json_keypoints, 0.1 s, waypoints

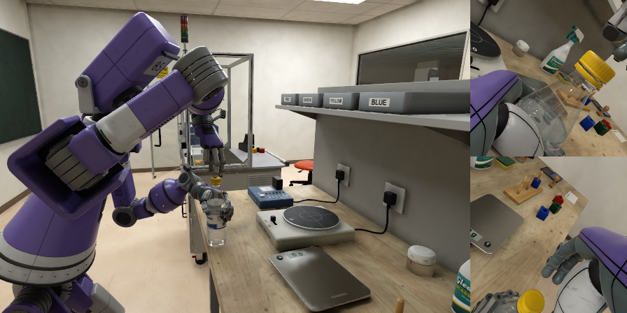R 368 -28 241, 0 0 -100, 16 -99 0, 49, tips 15 15 124, 24 78 125, 6 79 125, -10 40 66. L 364 -53 116, -22 -94 -26, -97 23 0, 27, tips 17 -27 122, 22 -69 123, 4 -69 124, -12 -77 121. Camera 246 -822 459, 22 95 -21, 97 -23 0
{"right": {"points": [367.6, -28.3, 360.9, 362.8, 6.1, 240.9, 373.5, -62.1, 240.8], "thumb": [15.2, 14.7, 124.3], "index": [23.8, 78.4, 125.4], "middle": [6.0, 79.1, 125.4], "ring": [-9.8, 40.2, 66.5]}, "left": {"points": [390.0, 60.4, 146.4, 341.1, -47.3, 115.6, 386.6, -57.9, 115.8], "thumb": [17.5, -27.3, 122.3], "index": [21.7, -69.3, 123.4], "middle": [4.2, -68.7, 124.4], "ring": [-12.3, -77.3, 121.1]}}

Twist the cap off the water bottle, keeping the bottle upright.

{"right": {"points": [368.2, -29.7, 350.9, 363.5, 1.3, 231.3, 372.8, -57.5, 230.5], "thumb": [15.2, 19.7, 124.3], "index": [23.8, 73.2, 125.4], "middle": [6.0, 74.0, 125.4], "ring": [-9.8, 40.2, 66.3]}, "left": {"points": [390.4, 61.9, 142.1, 349.2, -47.8, 111.7, 380.5, -54.8, 111.6], "thumb": [18.5, -58.8, 110.9], "index": [20.5, -50.3, 118.4], "middle": [4.3, -56.2, 119.6], "ring": [-12.3, -72.2, 120.3]}}
